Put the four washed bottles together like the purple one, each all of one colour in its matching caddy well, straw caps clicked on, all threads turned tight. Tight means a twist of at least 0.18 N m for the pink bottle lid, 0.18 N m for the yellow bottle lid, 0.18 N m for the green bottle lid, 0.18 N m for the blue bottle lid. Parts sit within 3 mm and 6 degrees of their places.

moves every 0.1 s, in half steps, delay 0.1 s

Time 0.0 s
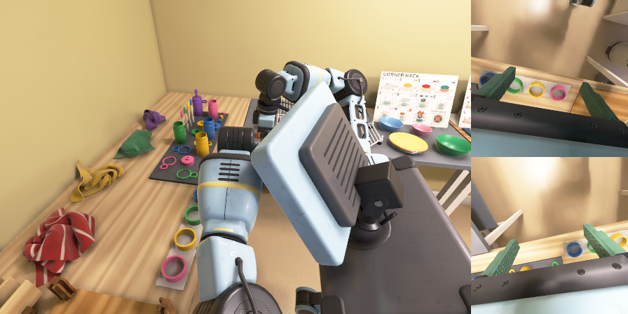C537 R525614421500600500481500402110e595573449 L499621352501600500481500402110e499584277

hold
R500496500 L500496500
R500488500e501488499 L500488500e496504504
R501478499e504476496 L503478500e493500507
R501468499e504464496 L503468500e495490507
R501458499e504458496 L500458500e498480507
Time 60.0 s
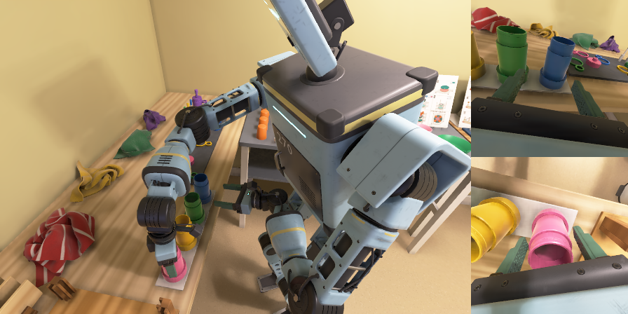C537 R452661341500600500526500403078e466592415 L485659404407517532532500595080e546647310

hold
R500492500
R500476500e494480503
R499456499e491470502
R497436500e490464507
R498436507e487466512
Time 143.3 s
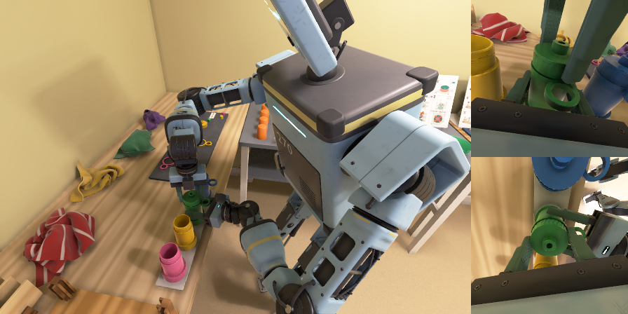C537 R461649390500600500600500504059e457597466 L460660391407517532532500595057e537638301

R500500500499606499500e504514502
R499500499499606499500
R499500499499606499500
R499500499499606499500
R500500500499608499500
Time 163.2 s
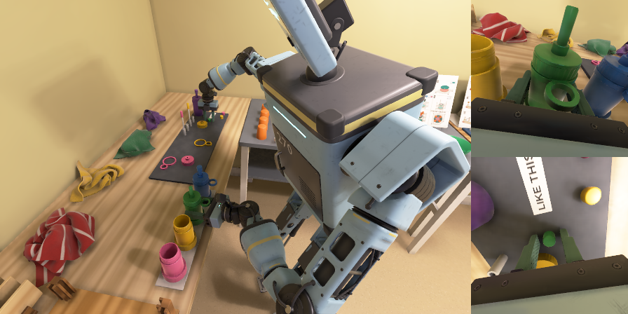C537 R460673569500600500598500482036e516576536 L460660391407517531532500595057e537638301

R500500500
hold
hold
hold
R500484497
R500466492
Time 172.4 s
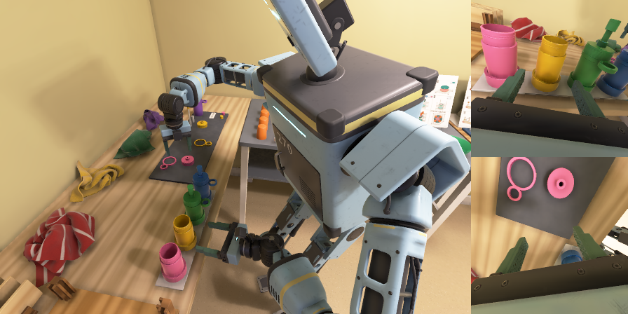C537 R440645452500600500591500541078e479580515 L474660361407517532532500595080e555627275

R520526600500480500500
R522526599500478500500
R522524599500478500500
R523524600501478501500
R522526599501478501500
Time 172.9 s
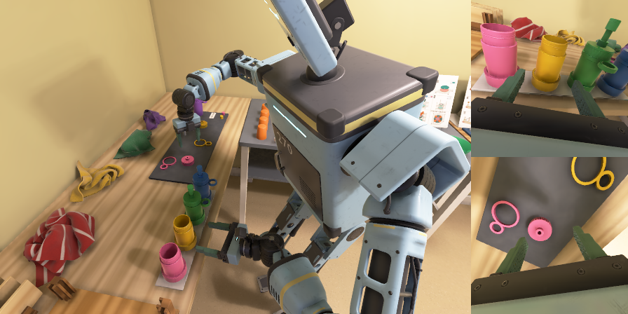C537 R446652480500600499581500559078e499577530 L474660361407517532532500595080e555627275

R522526599501478499500
R520524595501478499500
R518520583500480500500e545490514
R514514560500486500500e532496509
R509510540500492500500
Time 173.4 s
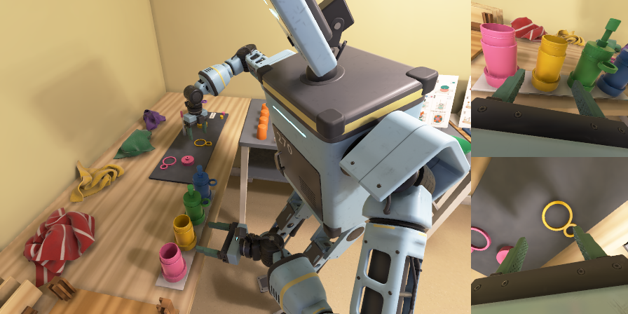C537 R452658506500600500568500574078e515573536 L474660361407517532532500595080e555627275

R503504519
hold
hold
hold
R500518500 L487500504
R500536503 L473502508
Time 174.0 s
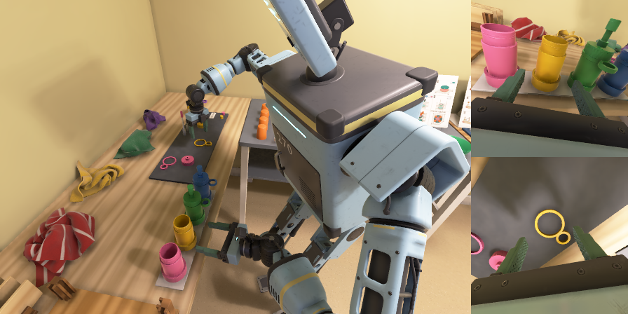C537 R453659509500600500566500575078e516572536 L474660361407517532532500595080e555627276

R499548501 L458502513
R499550501 L448500517
R500544500 L444500518
R500530500 L448500517
R501514499 L458500513
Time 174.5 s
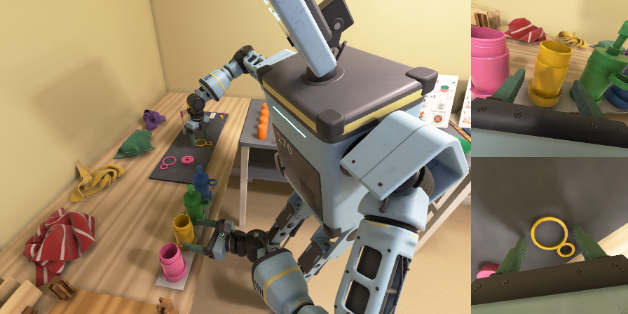C537 R453671510500600500566500575078e512574535 L463660364407517532532500595080e547628280

R500504500 L471500510
R500500500 L486500505
hold
hold
R500500500500500500480 L500500500500500500470
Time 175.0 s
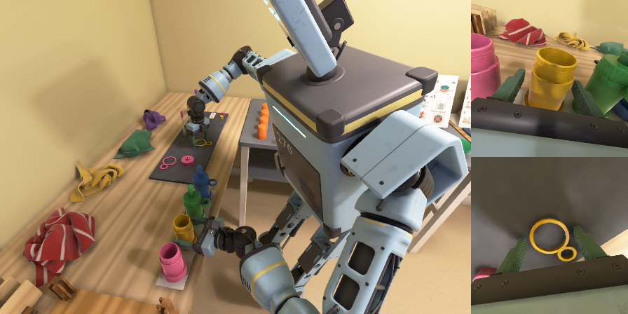C537 R453673509500600500566500575078e511575535 L456660367407517532532500595080e542629283

L500500500
hold
hold
hold
R500500500500500500493
R500500500500500500504 L500500500500500500490
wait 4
R499484499
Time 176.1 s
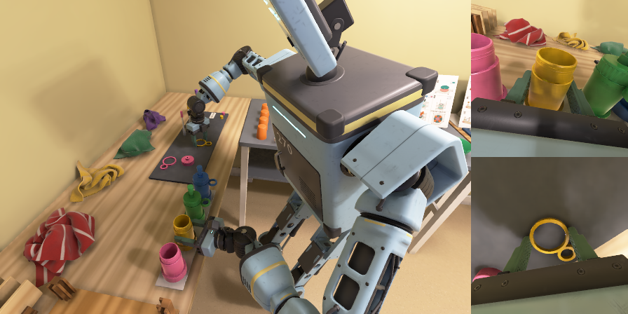C537 R453673509500600500566500575062e511575535 L456660367407517532532500595058e542629283

R498466491
R495454467
R490448441
R486452419500498500500
R484462407
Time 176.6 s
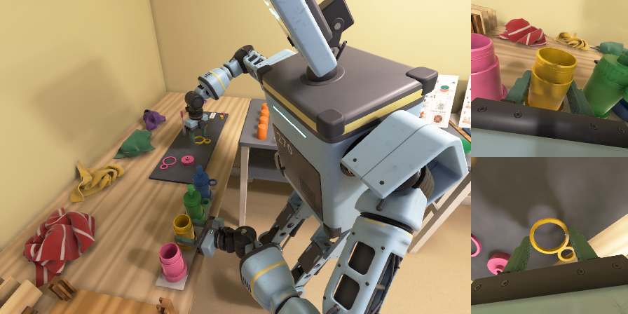C537 R451662500500600500566500575062e510574534 L456660367407517532532500595058e542629283

R481470401
R481474398
R483480400
R483482400e430516461
R480482397e426512454
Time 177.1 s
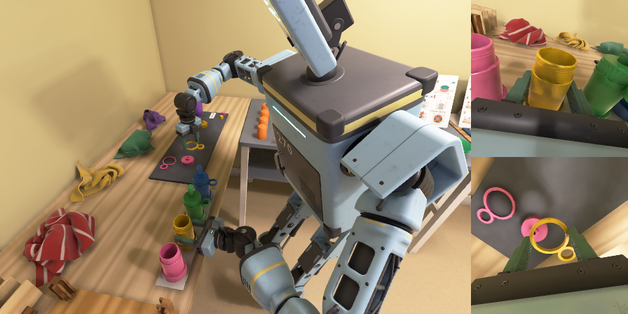C537 R446654472500600500565500576062e493579526 L456660367407517532532500595058e542629283

R480482397e425512446
R484484399
R483484397
R481482398
R481482398
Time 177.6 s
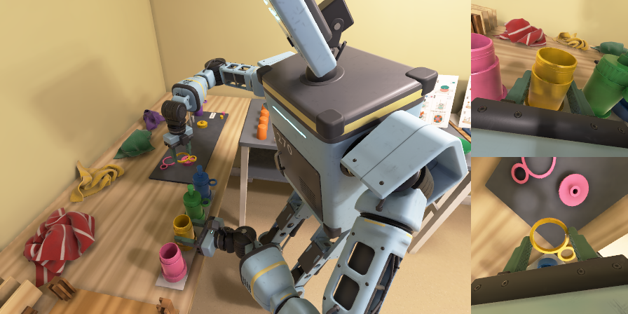C537 R442650447500600500565500576062e477582513 L456660367407517532532500595058e542629283

R483482397
R481482396e445500415
R484482396e451496412
R487484396e458498409
R491484398e467498409
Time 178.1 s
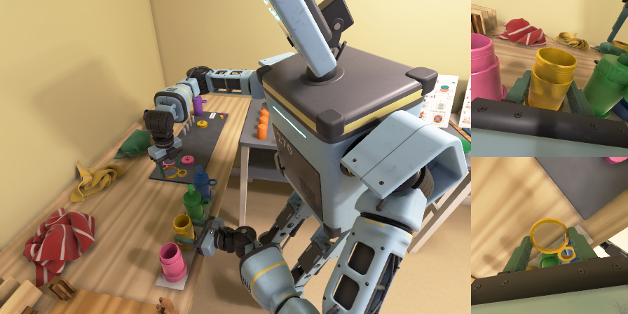C537 R436645415500600500565500576062e459584485 L456660367407517532532500595058e542629283

R496482396e471496405
R504482397
R514482399
R528482402
R545484409
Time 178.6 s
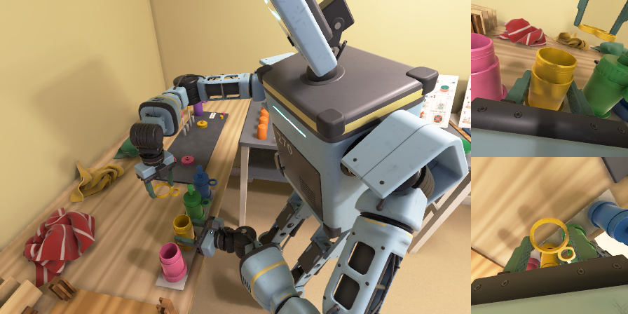C537 R438640386500600500565500576062e454583459 L456660367407517532532500595058e542629283

R562488420e500494428
R572496433e502496439
R565512447
R550524460
R527526479
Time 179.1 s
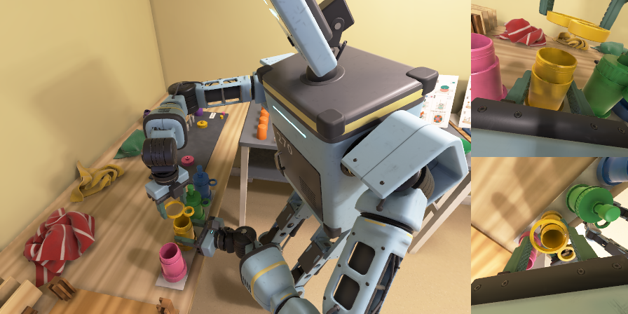C537 R453639368500600500565500576062e454583445 L456660367407517532532500595058e542629283

R509524495499498499500
R500514500
hold
R500500500
hold
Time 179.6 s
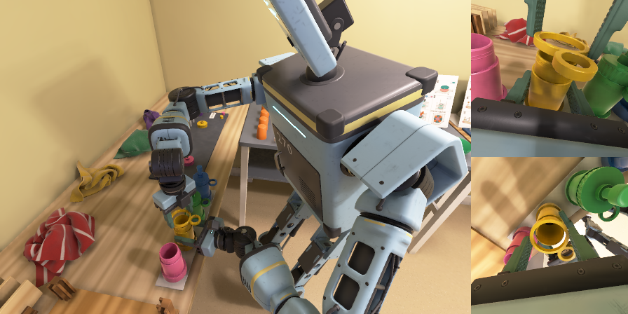C537 R457644365500600500565500576062e455586442 L456660366407517532532500595058e542629283

R500502500
R500508500
R501512499
R501512499501502501500
R500512500
R500518500500500500500
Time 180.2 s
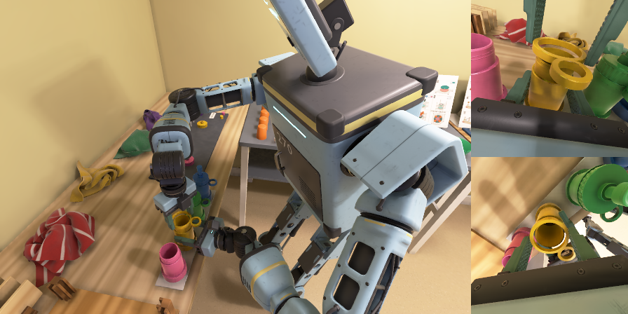C537 R457646365500600500565500576062e455587442 L456660367407517532532500595058e542629283

R500524500
R500524500
R501520499
R501512499
R500504500
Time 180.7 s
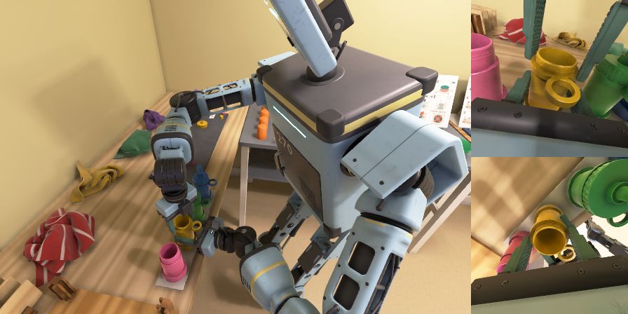C537 R457652365500600500565500576063e456591442 L456660367407517532532500595058e542629283

hold
hold
R500502500500500500516
hold
hold
hold
